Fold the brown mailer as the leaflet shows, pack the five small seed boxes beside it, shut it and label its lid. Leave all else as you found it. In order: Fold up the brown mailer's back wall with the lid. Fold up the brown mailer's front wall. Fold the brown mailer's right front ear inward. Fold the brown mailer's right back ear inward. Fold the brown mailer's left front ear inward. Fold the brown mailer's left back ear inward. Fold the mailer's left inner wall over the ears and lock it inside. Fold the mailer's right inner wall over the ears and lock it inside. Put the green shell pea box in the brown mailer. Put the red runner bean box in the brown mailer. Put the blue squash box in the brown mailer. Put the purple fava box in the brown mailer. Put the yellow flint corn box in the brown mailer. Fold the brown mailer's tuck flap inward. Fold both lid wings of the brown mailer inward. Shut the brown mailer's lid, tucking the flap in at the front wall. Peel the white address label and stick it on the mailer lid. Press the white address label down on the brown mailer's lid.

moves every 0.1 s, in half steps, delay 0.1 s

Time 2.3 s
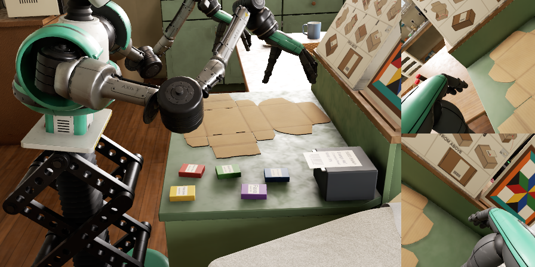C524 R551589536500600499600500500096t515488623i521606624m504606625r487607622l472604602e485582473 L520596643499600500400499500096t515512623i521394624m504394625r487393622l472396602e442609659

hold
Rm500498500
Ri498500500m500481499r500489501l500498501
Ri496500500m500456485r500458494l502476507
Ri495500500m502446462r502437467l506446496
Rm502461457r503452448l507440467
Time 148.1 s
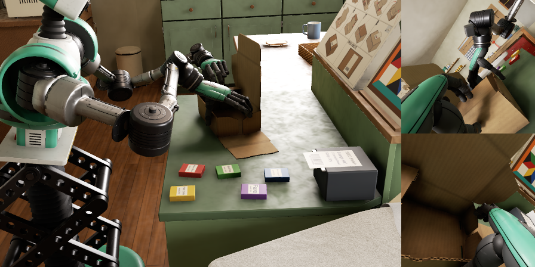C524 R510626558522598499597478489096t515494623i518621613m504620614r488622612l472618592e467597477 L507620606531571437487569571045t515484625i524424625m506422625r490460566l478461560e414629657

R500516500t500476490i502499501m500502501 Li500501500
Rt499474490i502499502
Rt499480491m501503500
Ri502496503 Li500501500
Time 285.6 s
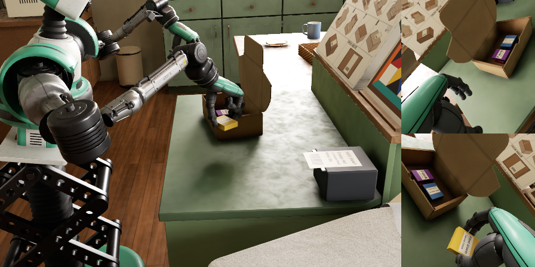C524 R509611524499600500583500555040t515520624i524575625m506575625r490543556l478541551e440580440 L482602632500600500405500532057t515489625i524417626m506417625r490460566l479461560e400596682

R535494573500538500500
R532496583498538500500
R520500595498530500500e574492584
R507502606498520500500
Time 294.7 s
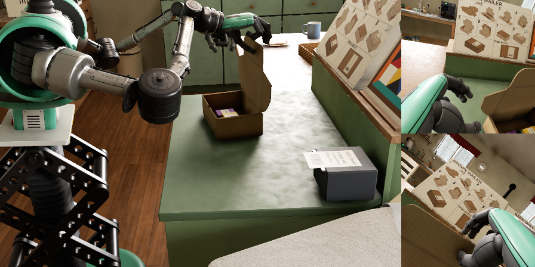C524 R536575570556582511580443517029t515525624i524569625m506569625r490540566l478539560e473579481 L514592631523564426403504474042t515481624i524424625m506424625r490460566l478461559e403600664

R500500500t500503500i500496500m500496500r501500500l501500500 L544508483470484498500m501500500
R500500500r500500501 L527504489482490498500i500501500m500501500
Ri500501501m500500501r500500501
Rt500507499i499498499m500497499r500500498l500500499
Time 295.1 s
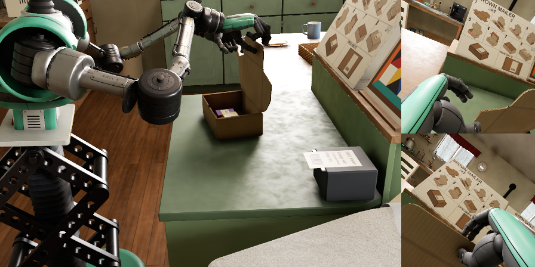C524 R536575570556582511580443517022t515529624i524566625m506566625r490540566l479539559e473579481 L522593628530550419406500465043t515483624i523424625m507424625r490460566l478461559e407605658

Rt501510498i499496499m500495499r500500497l500500497
Rt501513496i499493498m500493497r500500497
Rt501508497i500496499m500496498r500500497l501500497
R500500500t500501500i500499500m500499500r500500497
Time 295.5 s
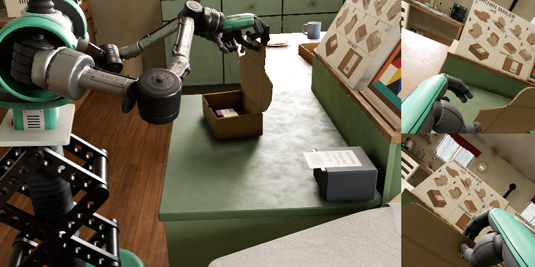C524 R536575570556582511580443517006t516539621i523561624m506560623r490540563l479539557e473579481 L522593628530550419406500465043t515483624i523424625m506424625r490460566l478461559e407605658

Rt499497502i501501501m500502502l500501498
Rt500498501m500500501r500501498
Ri500499500
Rt500502500i500498500m500498500r499501500
Rt500503500i500497500m500498500r499501500
Ri500498500r500501499
Rt500501500m500499500r500501500
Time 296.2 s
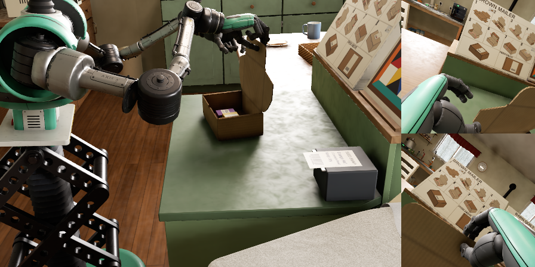C524 R536575570556582511580443517005t516539622i523559625m506559624r490541560l479540554e473579481 L522593628530550419406500465043t515483624i523424625m506424625r490460566l478461559e407605658

Rt500502500i500498500m500498500
Rt500504499m500497499
Rt500505498i499497499m500497499r500500499
Rt500507498i499496499m500496499l500501499
Rt501508498i499496499
Rt501509497i499495498m499496498r500501499
Rt501510497i499494498m499494498r500501498l500500499
Rt501511496
Rt501512495i499494498m500494497l500501498
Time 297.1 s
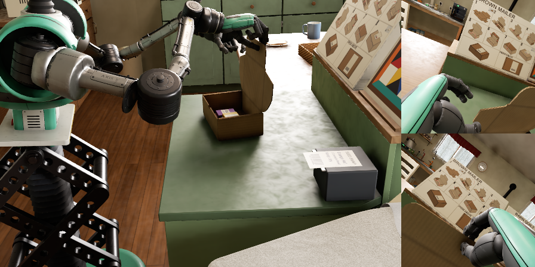C524 R536575570556582511580443517001t515541623i523557625m506557624r490542558l478541553e473579481 L522593628530550419406500465043t515483624i523424625m506424625r490460566l478461559e407605658

Ri499493498m500493497r500501499
hold
hold
L500498502
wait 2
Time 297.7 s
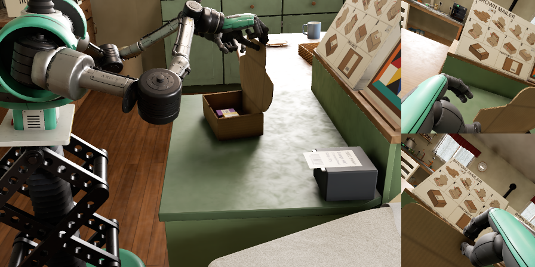C524 R536575570556582511580443517001t515541622i523557625m506556624r490543557l478542551e473579481 L522593628530550419406500465043t515483624i523424625m506424625r490460566l478461559e407605658

hold
R482502496502500488500
R465506493504500478500
R457512489506500471500
R461520492506500469500
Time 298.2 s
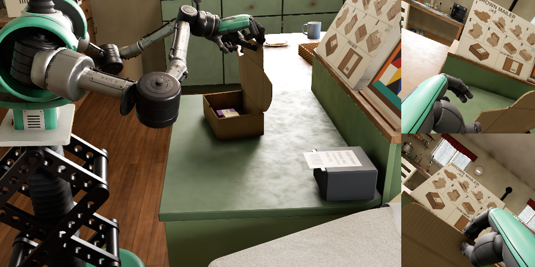C524 R533575569562578513576437516000t515541622i523557625m506556625r490543557l478542551e471581479 L522593628530550419406500465043t515483624i523424625m506424625r490460566l478461559e407605658

R467528493507500467500e481528472
R471534494507500467500 L502500500
R476540495507500467500t501508498i499491497m499492496r499500499
R480548496504500468500
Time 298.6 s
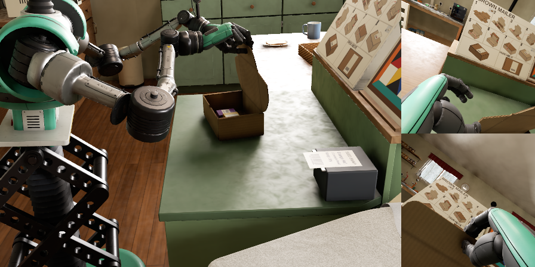C524 R526577568579559516558420512000t515545621i523559625m507558625r490543557l478542551e468587473 L522593628530550419406501465043t515483624i523424625m506424625r490460566l478461559e407605658

R488556498504500468500t501506498i499491497m499491496
R496562499504500468500e481532494
R502560500504500468500e485526501
R504552501507500467500e488524508
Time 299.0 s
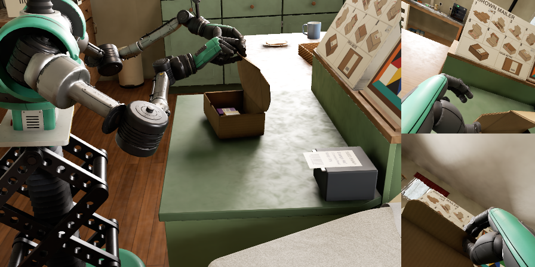C524 R522584567591537519537407507000t516547621i524559626m506559626r489543556l478542551e463594470 L522592628530550419406501465043t515483624i523424625m506424625r490460566l478461559e407605658

R506546501507500467500t501508497m500492497
R506540501506500469500
R504530501504500482500t501511496i498493498
hold
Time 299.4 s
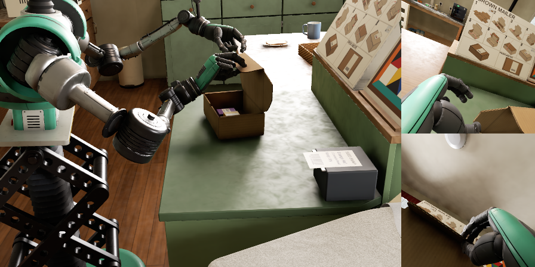C524 R523591567597513520513401502000t516543622i524559625m507559625r489543556l478542551e461599473 L522592628530550419406501465043t515483624i523424625m506424625r490460566l478461559e407605658

R504508503498500500500
hold
hold
Rt501509496i499494498m499494498
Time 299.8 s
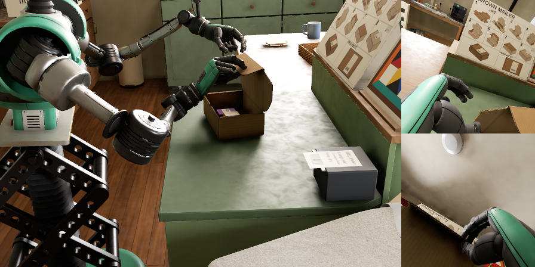C524 R523592567598509519509400502001t516543622i524559626m506559626r489543556l478542551e461599473 L522592628530550419406501465043t515483624i523424625m506424625r490460566l478461559e407605658

Rt500503499i500498499m500498499
Rt500499500i500501500m500501500
R502506500t500499500i500501500m500501500
Rt500498500i500501500m500501500
Rt500497500i500501500m500501500
Rt500492500i499504499m500504499r500499501l500499501
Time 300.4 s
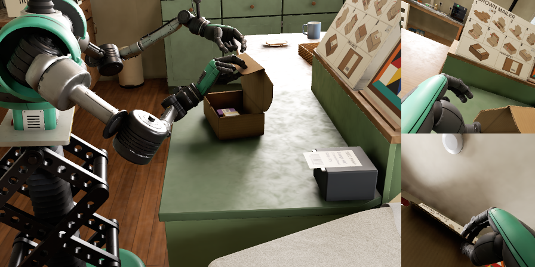C524 R523592567598510520509400502006t515542622i524563626m507563626r489543556l478542551e461599473 L522593628530550419406501465043t515483624i523424625m506424625r490460566l478461559e407605658

Rt500489501i499505499m500505499r500500503l500500503
Rt500490502m500504499r500499504l500499504
Ri500501499l501498506
R498502500t500495501i500501499m499502499r500498506
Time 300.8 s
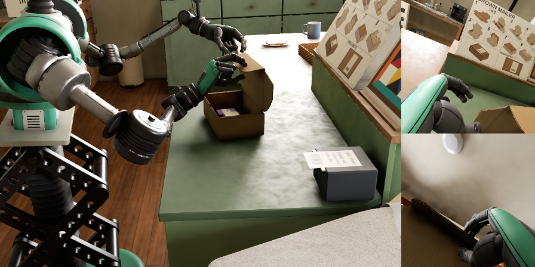C524 R523592567598510520510400502024t515530624i523570625m507569625r490542560l478541554e461599473 L522593628530550419406501465043t515483624i523424625m506424625r490460566l478461559e407605658

R480494496499500504500t500496500l501500502
R461486490501500506500t500495500i500502500m500503499r501498503l501500502
R453480478503498513500m500502500r500500502
R458480467506496520500t500497500i500502500m500502500e488488457
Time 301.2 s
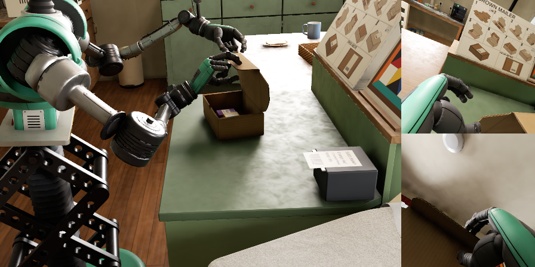C524 R518591566597513520513401502033t515525624i523572625m506573624r490540565l479540559e460600471 L522593628530550419406500465043t515483624i523424625m506424625r490460566l478461559e407605658

R474486458510494529500t500498500r500500501e486480448
R489492453514492533500t500498500
R500494451515492536500t500498500m500499500
R502498449515492536500t500498500i500499500
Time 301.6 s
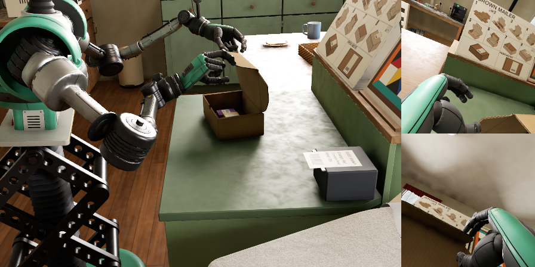C524 R513589557591531527534406496037t515523624i523574625m506575625r490540566l479540559e457596461 L522592628530550419406501465043t515483624i523424625m506424625r490460566l478461559e407605658

R502498451515492536500
R502496451515492536500t500498500i500500501
R502496449515492536500
R504496450515492536500t500498500i500501500m500501500
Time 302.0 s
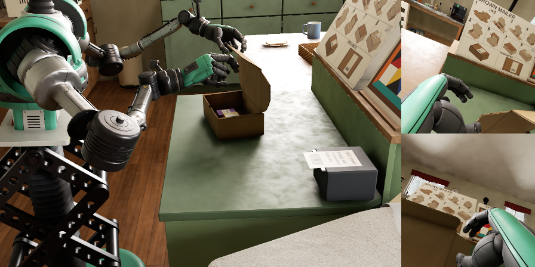C524 R513590547578550536557419489038t515521624i523574626m506574625r490540566l479540559e451589449 L522593628530550419406500465043t515483624i523424625m506424625r490460566l478461559e407605658

R508496453517492534500
R509496455517492534500i500501500
R516498460517490534500t500499500
R523500468517486534500i500501500m500501500
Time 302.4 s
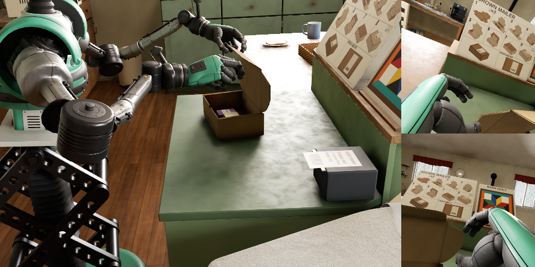C524 R514590538561563548576437485041t515519624i524575626m506575625r490540566l479540559e443579438 L522593628530550419406500465043t515483624i523424625m506424625r490460566l478461559e407605658

R532500474518486532500
R539500479520486531500
R546500485521484529500
R549500490523482529500t500499500
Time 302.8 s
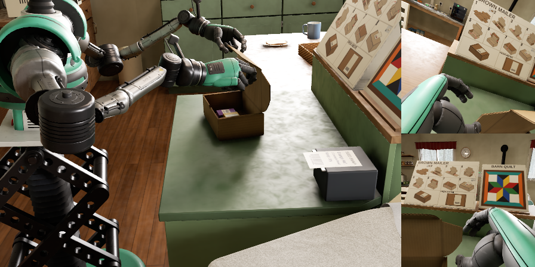C524 R520590534540567562590459486042t515519624i524575625m506576625r490540566l479540559e438571433 L522593628530550419406500465043t515483624i523424625m506424625r490460566l478461559e407605658

R551500490523484527500
R551502492523484527500
R551502492521484527500e526492513
R553502492521484527500i500501500m500501500
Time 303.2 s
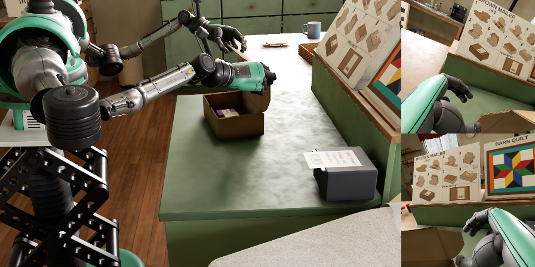C524 R530591533518562576598480494043t515518624i524575625m506576625r490540566l479540559e440570434 L522593628530550419406500465043t515483624i523424625m506424625r490460566l478461559e407605658

R553502490521486527500
R551504492521486527500
R531502496515490517500
R510502500
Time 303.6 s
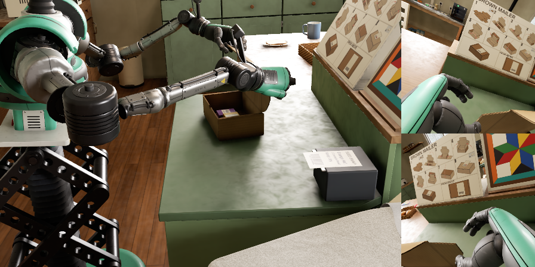C524 R540591532498551586600499503044t515518624i524576625m506577625r490540566l479540559e447570439 L522593628530550419406500465043t515483624i523424625m506424625r490460566l478461559e407605658

hold
hold
hold
hold
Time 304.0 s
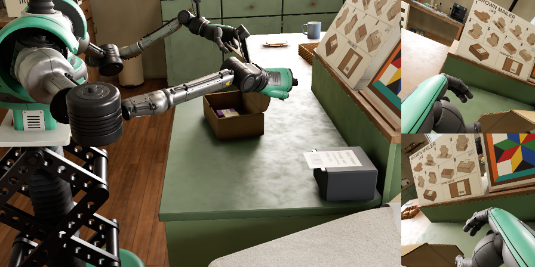C524 R540591532497550586600500504044t515518624i524576625m506577625r490540566l479540559e448572440 L522592628530550419406501465043t515483624i523424625m506424625r490460566l478461559e407605658

hold
hold
R495514525502498500500t500501500i500498500m500498500 L502514478t500498500i500501500m500502500
R492530547t501504500m500499500 L507528456498498502500t500497500m500501500r500500499
